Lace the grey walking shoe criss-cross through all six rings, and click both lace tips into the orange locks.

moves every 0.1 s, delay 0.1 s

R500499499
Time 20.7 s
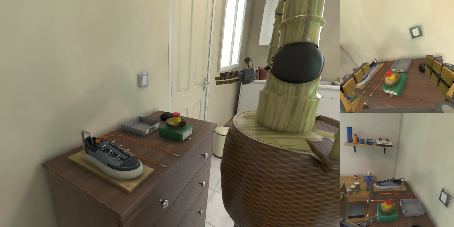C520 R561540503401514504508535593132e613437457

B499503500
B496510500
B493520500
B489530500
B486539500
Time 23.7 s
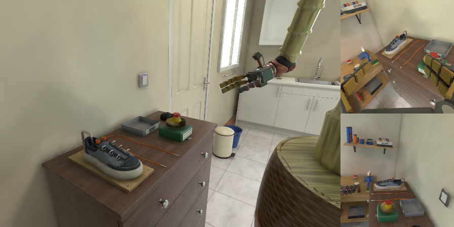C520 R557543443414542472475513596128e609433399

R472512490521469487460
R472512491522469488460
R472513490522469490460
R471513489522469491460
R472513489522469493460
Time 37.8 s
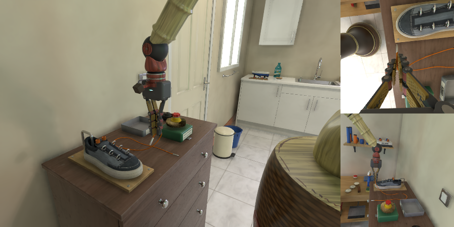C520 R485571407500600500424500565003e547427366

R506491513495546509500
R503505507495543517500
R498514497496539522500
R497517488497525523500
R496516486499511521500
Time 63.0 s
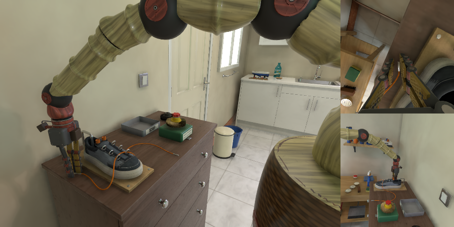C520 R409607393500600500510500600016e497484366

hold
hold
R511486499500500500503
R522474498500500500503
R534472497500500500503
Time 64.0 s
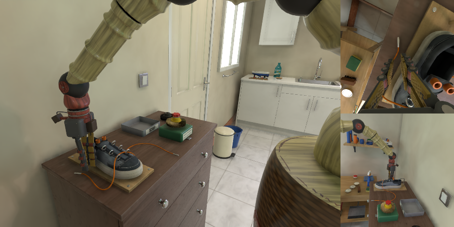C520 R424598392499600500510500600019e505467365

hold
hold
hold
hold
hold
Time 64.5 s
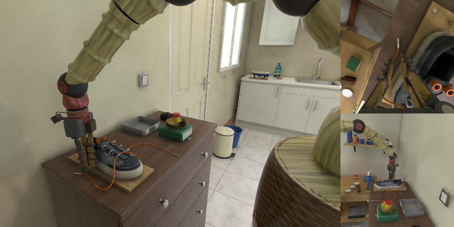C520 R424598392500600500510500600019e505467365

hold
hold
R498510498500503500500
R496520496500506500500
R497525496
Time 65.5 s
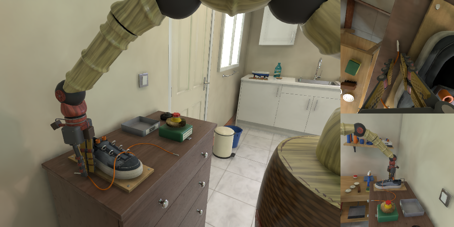C520 R422604392502600501515498599019e501474365

hold
R498514496
R497516496498500503480
hold
hold
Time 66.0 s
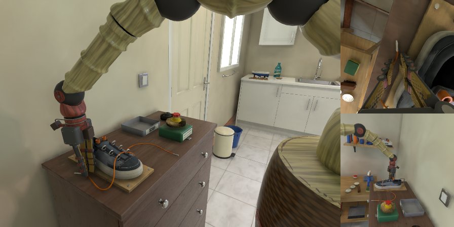C520 R422604392503600502516498599019e501475365

hold
hold
hold
hold
hold
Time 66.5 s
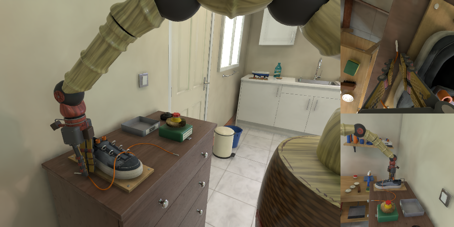C520 R422604393503600502516497599014e500475365

hold
hold
hold
hold
R497505492498500504515
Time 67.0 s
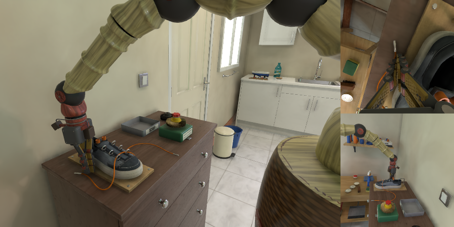C520 R423605394503600502516497599000e500476365

R497496493
R499486496498499503500
R503473501498495502500
R507473503499478502500
R506483501499460501500
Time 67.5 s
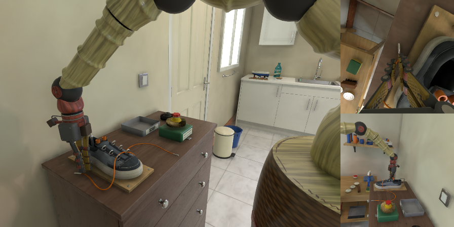C520 R420600392501600500510500599010e503470364

R503493500499449500500
R499495500499447500500
R499496500499447500500
R500494500499447500500
R502493500499446500500
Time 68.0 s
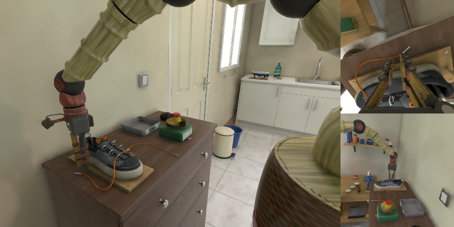C520 R421596392500600500430500571015e504467365

R503493500500446501500
R503493500500446501500
R502494499499447500500
R501495500499447500500
R501495500500447500500
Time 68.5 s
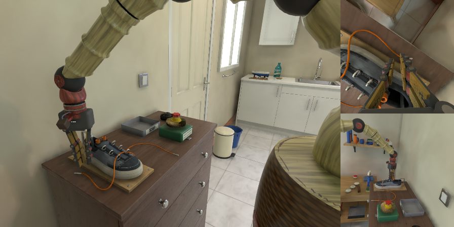C520 R422594392500600500401500486015e505465364

R502494500500446500500
R502493500500446500500
R502493500499447500500
R502494500499447500500
R502495501499447500500
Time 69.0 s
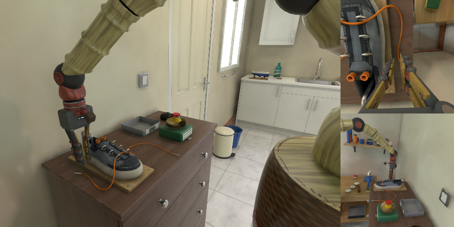C520 R422591392500600500452500412015e506464364

R503496501500446500500
R503498501500446501500
R503501500500447501500
R503503501499447500500
R502503500500447500500
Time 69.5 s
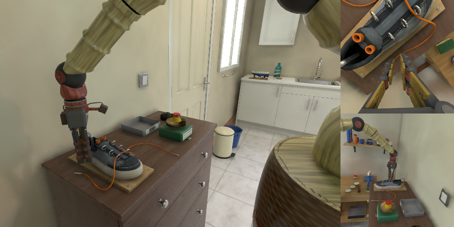C520 R423591393500600500542500409015e506463364

R501503500500446500500
R502503500500446500500
R502503500499447500500
R502502500499447500500
R501502500499447501500
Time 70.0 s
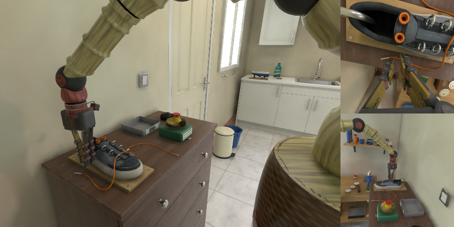C520 R423594393500600500596500471015e506465365

R501503500500446501500
R502503500500446501500
R502503499500447500500
R502506499500452500500
R501508500499460500500
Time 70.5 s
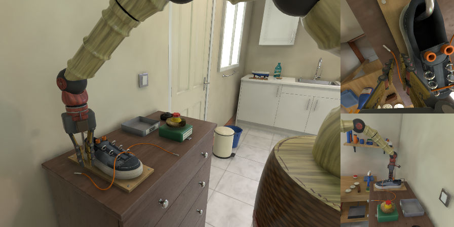C520 R423596393500600500575500566015e505466365

R501506500499475500500
R501501500
hold
hold
hold
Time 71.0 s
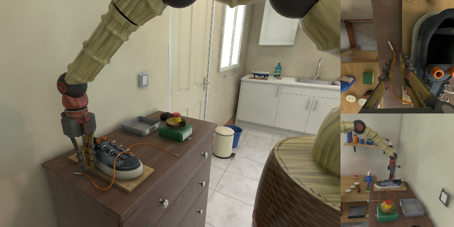C520 R423598393500600500552500585015e504468365

R499506497500498500500
R496513495500496500500
R497517494500496500500
R498514496
R500512497500499501500
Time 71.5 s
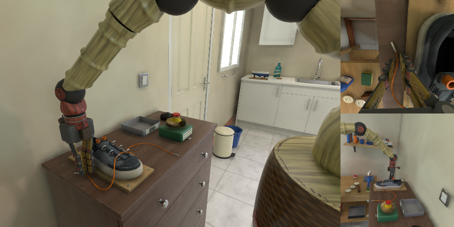C520 R422603392501600500549500587015e502471365

R501510499
R502505500
hold
hold
R502504500
R502505500500500499493
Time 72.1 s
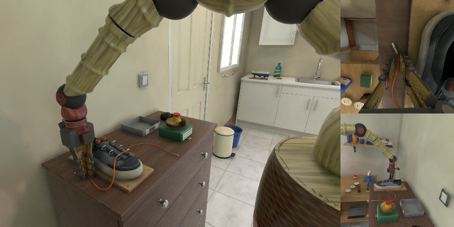C520 R421607391500600500548500588015e501474365

R502505500500500499493
R502505500500500500493
hold
R503505500500500499488
hold
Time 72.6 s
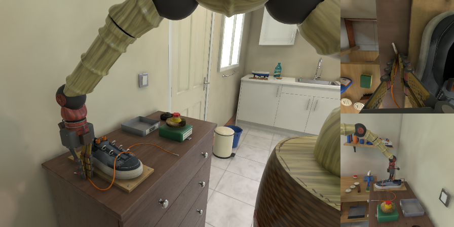C520 R421607391499600500548500588006e501474365

hold
hold
hold
hold
R506489497
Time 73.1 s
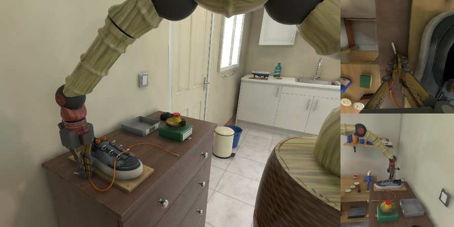C520 R421607391500600501548500588003e501474365

R510474493500501500500
R515461488502508503500
R521460485504515506500
R527468482508518510500
R529478481511518513500
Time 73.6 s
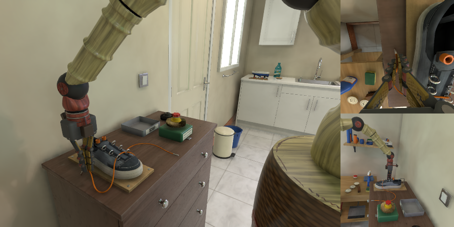C520 R425598388497600502554500584003e508460360

R528486479513517513500
R527490480513516512500
R526492482513515511500
R527492484513515510500
R528490487514515510500
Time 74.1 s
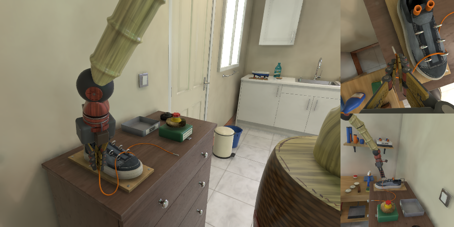C520 R440589377478594527578500563003e524445346

R530488491516514510500
R528489495516511510500
R518494499515506509500
R508500503514503508500
R503503506514501507500
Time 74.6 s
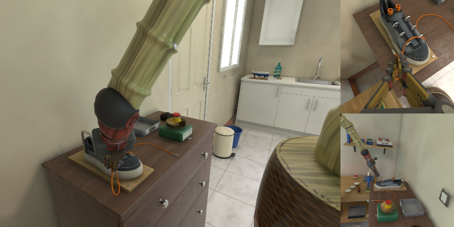C520 R453584372470579554588501547003e539449334

R502501507513500507500
R504500508513500507500
R505499509513500508500
R505500509514500508500
R504500509513500507500e490521494
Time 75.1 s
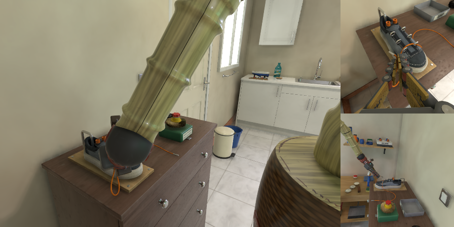C520 R454586375462560570589502546003e540459330

R503500509513500507500e483520495
R503500509512500506500
hold
R502499502503499502500
hold
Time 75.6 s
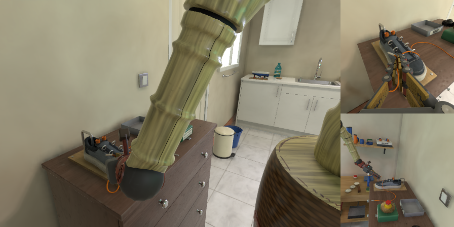C520 R455587379457541580589502546003e536467328

R502498501500500500500
R501498501
hold
hold
hold
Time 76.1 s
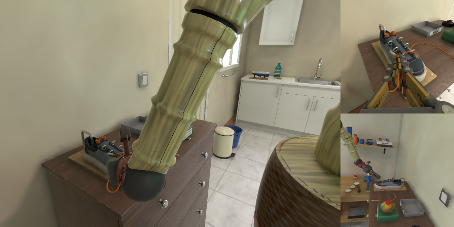C520 R455587379457541580588502547003e536467328

R502498501
R502498502
hold
hold
hold
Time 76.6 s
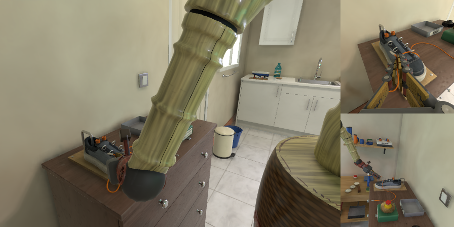C520 R455586379457541580588502547003e536467328

hold
hold
hold
hold
R502499502499504501500
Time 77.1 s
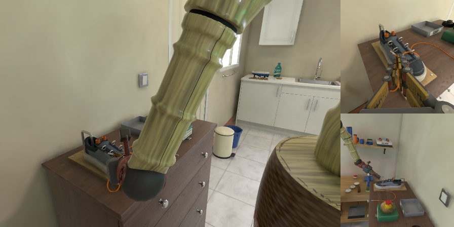C520 R455586379457541580588502547003e536467328

R501500502497508501500
R500500502497511501500
R499500502497511501500
R500500502497511501500
R500500503497511502500
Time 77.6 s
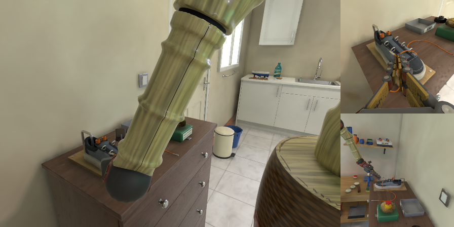C520 R454587380465543584593504536003e532468327

R501499503497511502500
R501499503497510501500
R500499502498507501500
hold
hold
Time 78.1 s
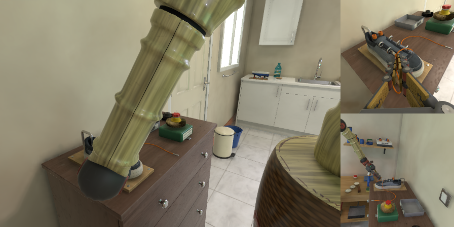C520 R454588381481547586598508518003e528470327

hold
hold
hold
R500499501
R498498501
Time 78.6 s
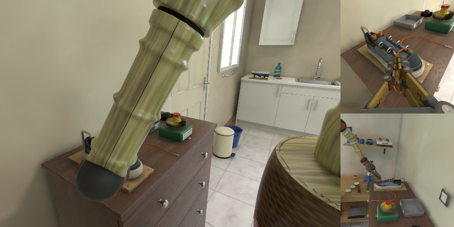C520 R454588381481546586598508517003e528470327

R497498501
R497498501
R498498501
R498498501
R497499502
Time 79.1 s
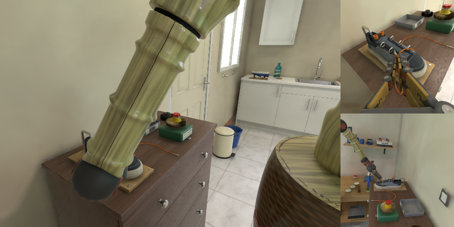C520 R452588381481546586598508517003e527471327

R497500504
R497500505
R498501505
hold
R501499502
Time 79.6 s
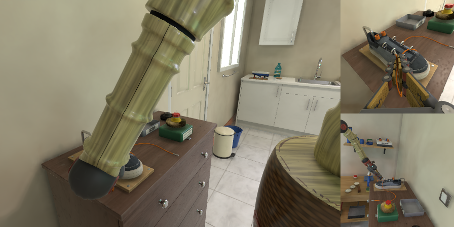C520 R450588382481546586598508517003e525472328

hold
hold
hold
hold
hold
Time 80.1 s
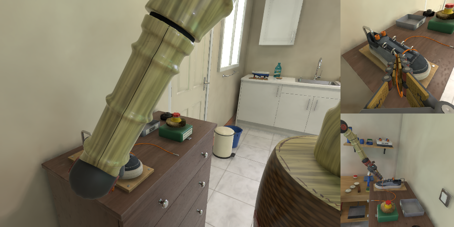C520 R450589382481546586598508517003e525472328

hold
hold
hold
R499500501
R496502502499500500500
R495502503497503500500
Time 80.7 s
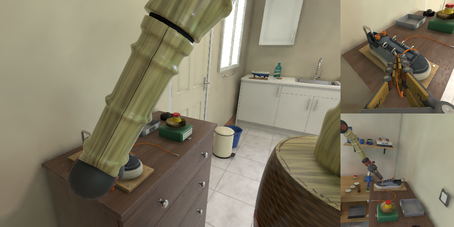C520 R449589383481546586598508517003e525472328

R495500503495506500500
R495498502492509499500
R495497501490511499500
R495497501489513499500
R496496502489513500500
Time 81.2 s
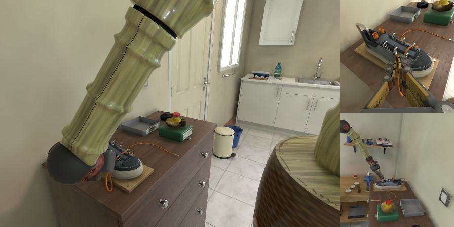C520 R446589383493556582600508503003e521472329

R497497503488513500500
R497496504487511501500
R498497505487511501500
R499496506486510502500
R500497506486508502500
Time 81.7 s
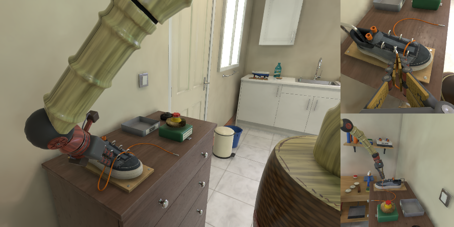C520 R444589385509573568598507480003e517468335

R500496507485504502500
R501497508485500502500
R501496508485497503500
R501499507492497502500
R501502505500497501500
